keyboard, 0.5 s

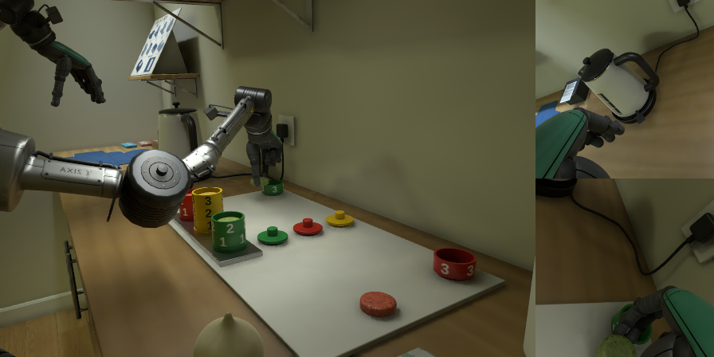R -29 239 971, 0 100 -2, 17 2 98, 37, tips 15 19 124, 23 71 125, 7 71 125, -10 41 59, -22 40 54. L -445 33 965, 0 100 0, -51 0 -86, 96, tips 15 12 123, 21 -106 124, 4 -106 125, -13 -107 122, -28 -104 102. Base. Camera 305, -1 24 97, 100 4 0

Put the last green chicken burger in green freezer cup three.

R> d27 w47 e9 x16
